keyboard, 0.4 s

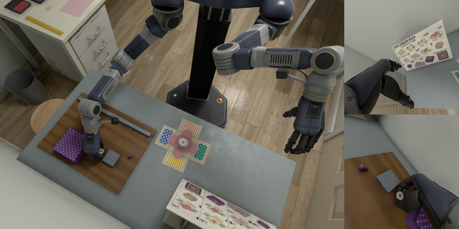R -319 998 295, 0 100 0, -11 0 -99, 23, tips 15 28 125, 24 66 126, 6 66 126, -10 41 66, -21 39 59. L 363 639 251, 0 100 0, 14 0 99, 96, tips 15 12 123, 21 -106 124, 4 -106 125, -13 -107 122, -28 -104 102. Base. Camera 1020, 1 90 44, 100 -1 0

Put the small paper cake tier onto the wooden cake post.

R> r4 x19 thumb 1 18 -4 index -1 -10 -2 middle 0 -10 -3 ring 0 0 -2 little 2 0 -4
